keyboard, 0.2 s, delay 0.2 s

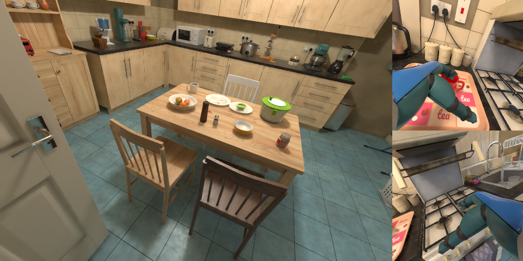R 550 355 -2467, 78 56 29, 35 0 -94, 96, tips 15 -12 123, 21 106 124, 4 106 125. L 871 346 -2157, -15 57 -81, -98 -1 17, 96, tips 15 12 123, 22 -105 124, 4 -106 126. Base. Camera 525, 7 58 81, 99 -12 0

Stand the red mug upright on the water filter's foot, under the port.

B 11 -9 1.2
